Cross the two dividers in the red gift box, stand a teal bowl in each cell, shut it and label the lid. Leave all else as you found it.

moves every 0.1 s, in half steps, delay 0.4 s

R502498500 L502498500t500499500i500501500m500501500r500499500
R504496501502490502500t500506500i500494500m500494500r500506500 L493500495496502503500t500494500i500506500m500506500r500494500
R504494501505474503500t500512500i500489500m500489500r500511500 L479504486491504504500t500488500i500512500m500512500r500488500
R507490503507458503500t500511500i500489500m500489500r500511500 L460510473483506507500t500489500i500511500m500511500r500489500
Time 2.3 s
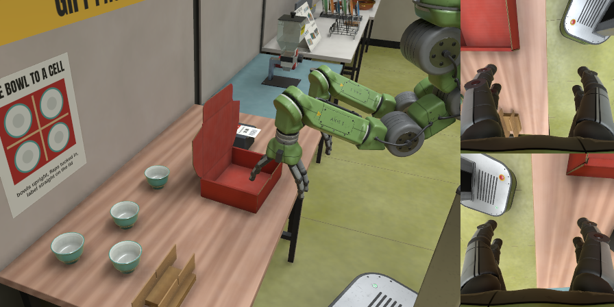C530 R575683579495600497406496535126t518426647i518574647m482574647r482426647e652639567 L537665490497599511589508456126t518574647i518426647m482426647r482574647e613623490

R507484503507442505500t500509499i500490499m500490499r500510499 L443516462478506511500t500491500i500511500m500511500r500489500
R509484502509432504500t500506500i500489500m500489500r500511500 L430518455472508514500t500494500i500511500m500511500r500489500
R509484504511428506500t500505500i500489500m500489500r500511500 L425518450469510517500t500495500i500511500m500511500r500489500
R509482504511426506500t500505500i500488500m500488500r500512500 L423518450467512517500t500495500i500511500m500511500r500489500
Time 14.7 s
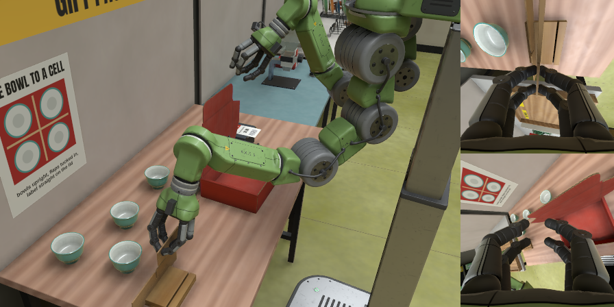C530 R507600546434574484559563550024t518480647i518520647m482520647r482480647e591619558 L465667431472595484588519458000t518507645i518494646m482494646r482506646e553631465

R497458493482510504500 L497432585545516506500
R501480497492504501500 L497432587545518506500
L496432589545518508500
L496432589547518507500
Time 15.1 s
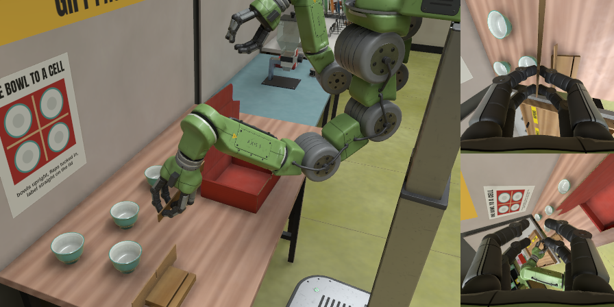C530 R503579541428565477563576516024t518480647i518520647m482520647r482480647e580608558 L464653449464592515582539458000t518507645i518494646m482494646r482506646e553627464

L498432589546518505500
L498434589546520504500
L501434590546520504500
L507434589546520504500
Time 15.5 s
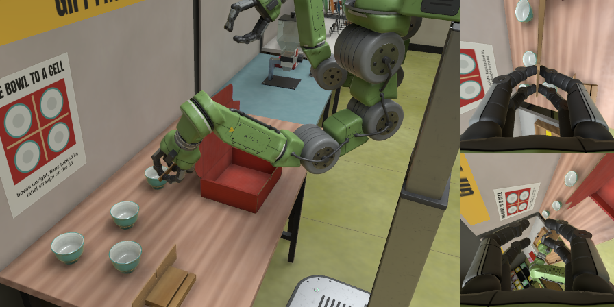C530 R502573540426562475563577506024t518480647i518520647m482520647r482480647e577606558 L463639468463580546574556463000t518507645i518494646m482494646r482506646e552621464

L512436589545520502500
L517438591545522502500
L523440590545522502500
L528440591545522502500
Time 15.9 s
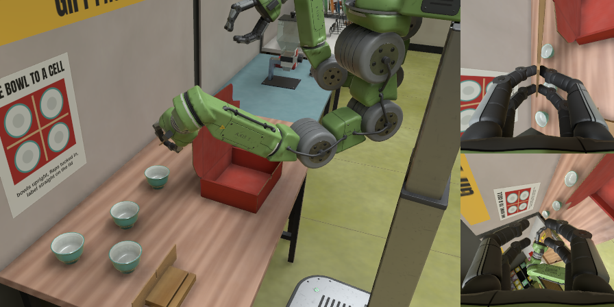C530 R503573540426562475563577507024t518480647i518520647m482520647r482480647e577606558 L462625487469560573568568473000t518507645i518494646m482494646r482506646e549617464

L531442589545524502500
L536444589544524500500
L540448585543524498500
L543452581539522500500
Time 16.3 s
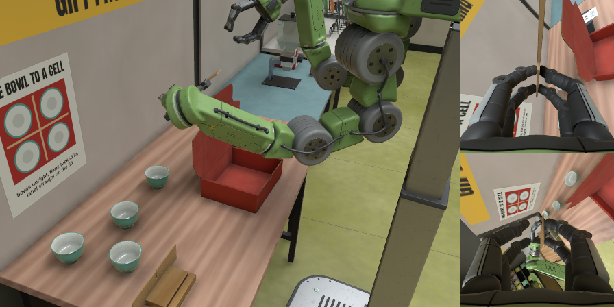C530 R503573540426562475563578507024t518480647i518520647m482520647r482480647e578606558 L465612506481534592564576485000t518507645i518494646m482494646r482506646e548617466

L540460570535518500500
L532470551526514499500
L520482530516508502500
L510492513
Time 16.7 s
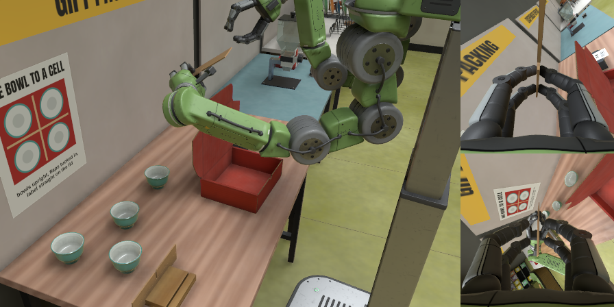C530 R502573540426562475563577507024t518480647i518520647m482520647r482480647e578606558 L473599525497504600563578498000t518507645i518494646m482494646r482506646e548619470

hold
hold
hold
hold
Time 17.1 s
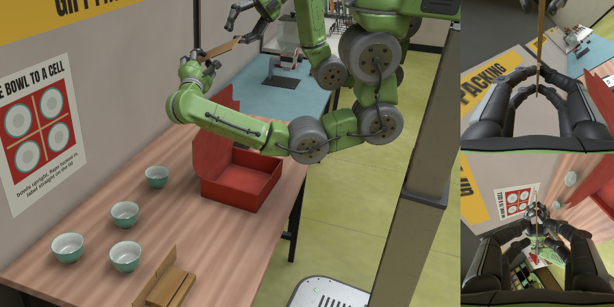C530 R503573541426562475563578507024t518480647i518520647m482520647r482480647e578606558 L479592536507485599563577507000t518507645i518494646m482494646r482506646e549621473

R496506486
R489514470
R480520456
R478522451499500503500
R480522456
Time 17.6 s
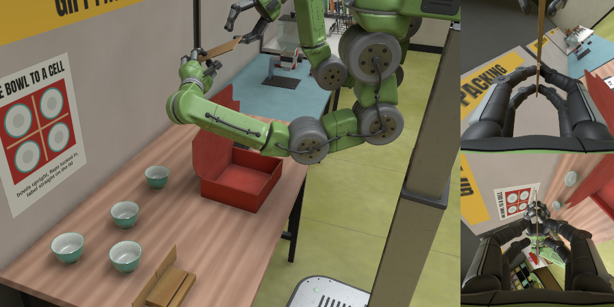C530 R503573540426562475563578507024t518480647i518520647m482520647r482480647e578606558 L479592536508485599563578507000t518507645i518494646m482494646r482506646e549621473

R487516466
R496508482
hold
hold
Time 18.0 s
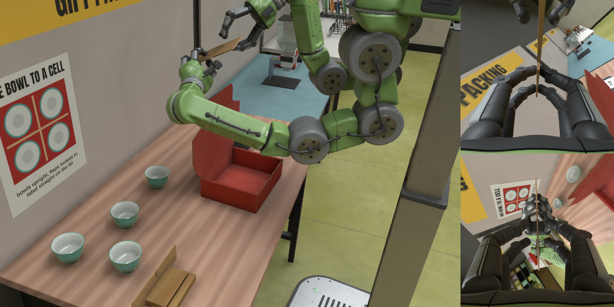C530 R498577532426562475563578506024t518480647i518520647m482520647r482480647e576609553 L479592536508485599563578507000t518507645i518494646m482494646r482506646e549621473

R503498503
Rt500503500i500497500m500497500r500503500
Rt500505500i500495500m500495500r500505500
Rt500505500i500494500m500494500r500506500
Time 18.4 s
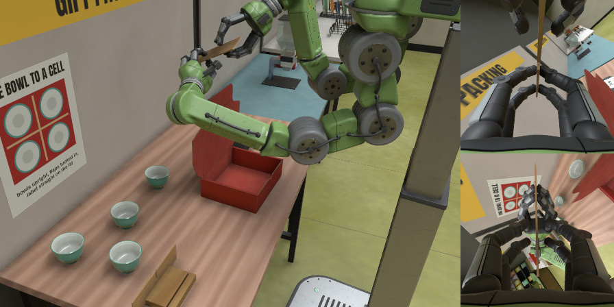C530 R496580528425561474562578506024t518480647i518520647m482520647r482480647e575611551 L479592536508485599563578507000t518507645i518494646m482494646r482506646e549621473

Rt500505500i500494500m500494500r500506500
Rt500505500i500494500m500494500r500506500
Rt500505500i500494500m500494500r500506500
Rt500505500i500494500m500494500r500506500
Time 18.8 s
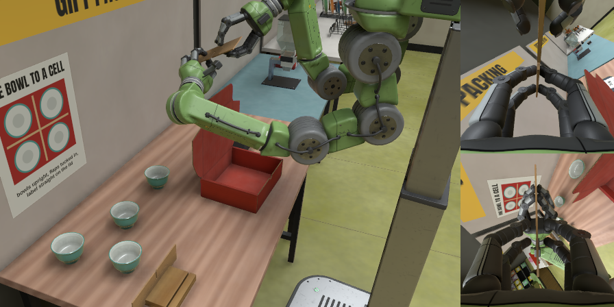C530 R496580528425561474562578506019t518483647i518518647m482518647r482482647e575611551 L479592536508485599563578507000t518507645i518494646m482494646r482506646e549621473

Rt500505500i500494500m500494500r500506500
Ri500497499m500497499r500503499
Rt500510495i500485492m500485492r500515492
Rt500520488i500471482m500471482r500529482
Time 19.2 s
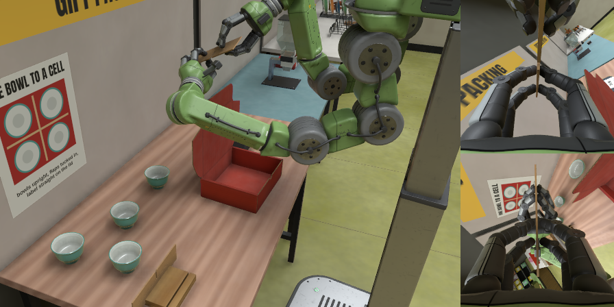C530 R496580528425561474562578506006t518489647i518511647m482511647r482489647e575611551 L479592536508485599563578507000t518507645i518494646m482494646r482506646e549621473

Rt500526482i500463473m500463473r500537473
Rt500525483i500464474m500464474r500536474
Rt500524484r500535475
hold
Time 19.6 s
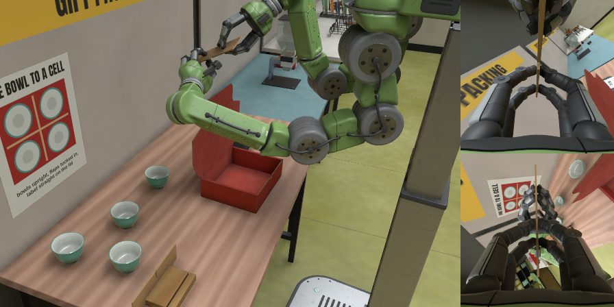C530 R496580528425561474562578506000t518493647i518507646m482507646r482493646e575611551 L479592536508485599563578507000t518507645i518494646m482494646r482506646e549621473

Rt500524485 Lt500487493i500520489m500521489r500479489
Lt500495498i500507497m500507497r500493497
Lt500501500i500499500m500499500r500501500
Lt500501500i500499500m500499500r500501500
Lt500502500i500499500m500499500r500501500
Lt500502500i500498500m500499500r500502500
Lt500506500i500494500m500494500r500506500
Lt500508500i500490500m500490500r500510500
hold
Lt500504500m500495500
R506498504
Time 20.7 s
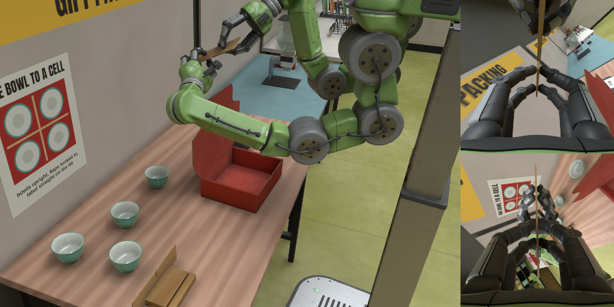C530 R496580528425561474562578506000t518494645i518506646m482506646r482494646e575611551 L479592536508485599563578507003t518510646i518491646m482491647r482509646e549621473

R513490518
R525484535502500499500
R545496546510498498500
R563518542518494496500 L504500500497500499500
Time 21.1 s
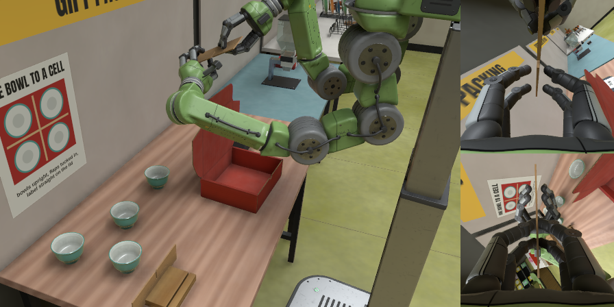C530 R496580528425561474562578506000t518494646i518506646m482506646r482494646e575611551 L479592536508485599563578507020t518518646i518482646m482482646r482518646e549621473

R570548523526492495500 L502512486491498500500
R570572504532490492500e592526500 L500528467480494500500e500502496
R564588495537488490500 L495548445468490501500
R559594500539486489500 L493560431459488501500
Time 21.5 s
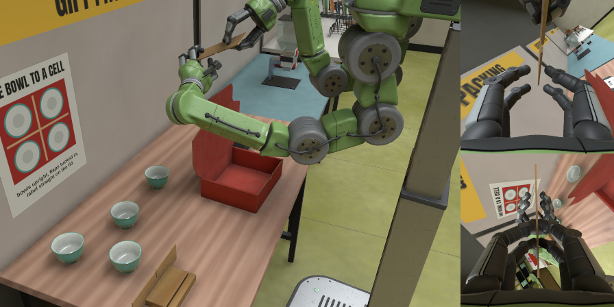C530 R501578534426563476563578509000t518494645i518506646m482506646r482494646e578609554 L479592536508485599563578507021t518519646i518481646m482481646r482519646e549621473

R552596509539486489500 L490570423454486501500
R549596515539484489500 L488572424450486501500
R545598522540482491500e542522510 L488574424449486499500e505478487
R544598524540482491500e571536521 L491572425451486498500
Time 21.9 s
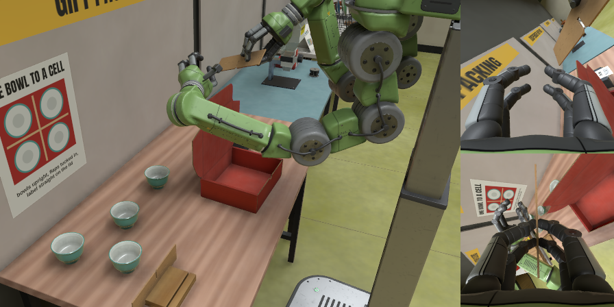C530 R514592537430570485565571529000t518494645i518506646m482506646r482494646e595615555 L478599530504498600563578499022t518519646i518481646m482481646r482519646e550621471

R543598527540480491500 L491572425450486496500
R542598529542478490500 L491570425450484496500
R538598531542478490500 L490572423450484496500
R536598532542478490500 L490574423450484496500
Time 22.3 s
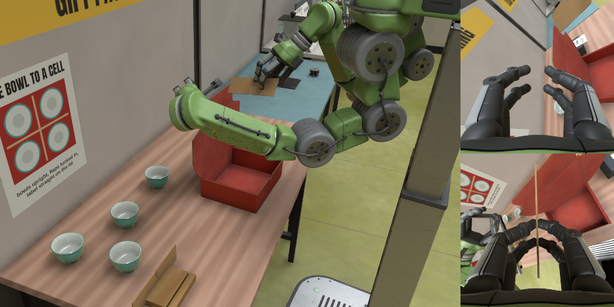C530 R524612540437577498564554555000t518494645i518506646m482506646r482494646e610623557 L475615514494531595564574480022t518519646i518481646m482481646r482519646e551619468

R534594531539476489500 L489572426451484494500
R531586530537478490500 L490572428451482494500
R526568523529482491500 L490574428450482492500
R520546515520488495500 L487574427450482492500
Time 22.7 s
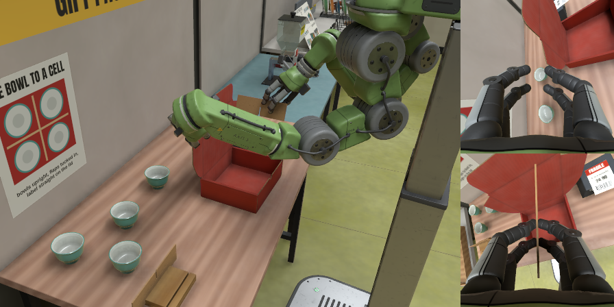C530 R533633546441580512557530577000t518494645i518506646m482506646r482494646e626629563 L472631497486562577569562463022t518519646i518481646m482481646r482519646e552618467

R510524508510494498500 L487574427451482494500
L487576427453480493500
L488576429452480491500
R502498499500500500500 L486576430452480491500e484534507
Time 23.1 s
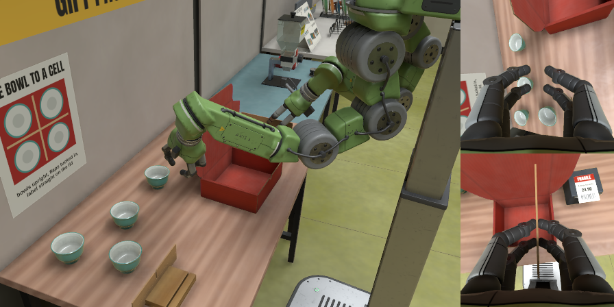C530 R539651552444579524545505589000t518494645i518506646m482506646r482494646e637632569 L470648480482585549577543453022t518519646i518481646m482481646r482519646e551620467

L485574432452480491500
L487568436457480491500
L489552450465484496500
L493538466475490498500
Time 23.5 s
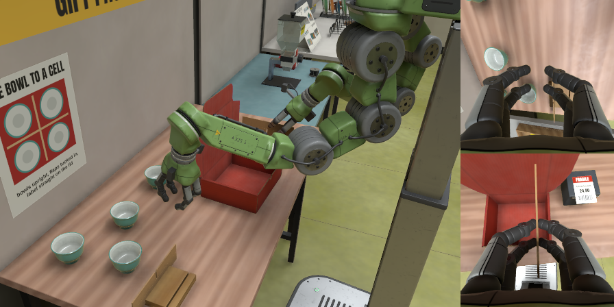C530 R540654553444579526542500591000t518494645i518506646m482506646r482494646e639632570 L467664464484597516586522453022t518519646i518481646m482481646r482519646e549626468

L497520484487496499500
hold
hold
hold
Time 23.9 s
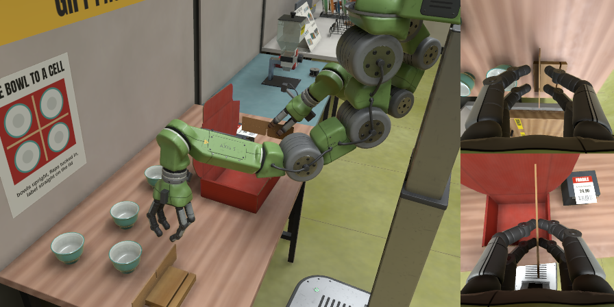C530 R540654553444579526542500591000t518494645i518506646m482506646r482494646e639633569 L464678449491598485592503462022t518519646i518481646m482481646r482519646e545631469

L503498501
hold
R502500499
hold
